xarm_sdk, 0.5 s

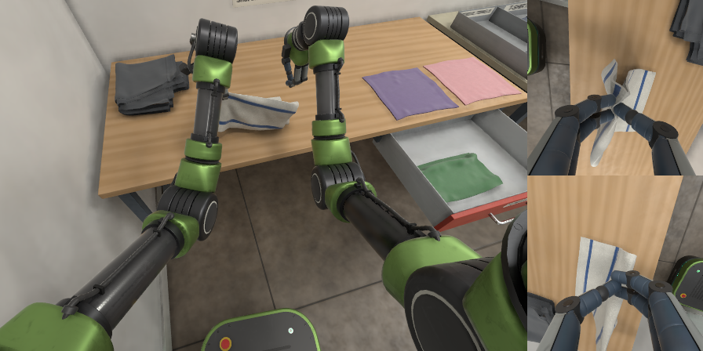R 755 -211 1012, 22 3 -97, -92 -32 -22, 0, tips 0 -1 139, 12 3 142, -12 3 143. L 731 10 1013, 23 3 -97, 96 14 23, 0, tips 0 7 142, 12 -7 144, -12 -7 144. Base. Head -10 55. Camera 107 -13 1472, 56 -10 -82, -17 -99 0
right.set_servo_cartesian([755.1, -210.6, 1012.5, -167.3, -2.8, -71.3])
right.set_gripper_position(0)
right.move_thumb(0.0, -0.7, 139.0)
right.move_index(11.5, 3.1, 142.5)
right.move_middle(-11.5, 3.5, 142.8)
left.set_servo_cartesian([730.7, 9.6, 1013.0, 166.7, 0.3, 98.4])
left.set_gripper_position(0)
left.move_thumb(0.0, 6.9, 142.2)
left.move_index(11.5, -7.4, 143.9)
left.move_middle(-11.5, -7.2, 143.9)
base.move(0.0, 0.0, 0.0)
head.move(-9.9, 55.0)

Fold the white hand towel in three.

right.set_servo_cartesian([735.9, -207.3, 1069.2, -162.4, -4.6, -70.0])
right.move_thumb(0.0, -6.0, 144.8)
right.move_index(11.5, 4.0, 146.1)
right.move_middle(-11.5, 4.4, 146.3)
left.set_servo_cartesian([711.1, 11.0, 1069.9, 161.6, 0.8, 99.4])
left.move_thumb(0.0, -10.1, 133.0)
left.move_index(11.5, 6.3, 137.9)
left.move_middle(-11.5, 5.6, 137.8)
head.move(-9.9, 55.1)
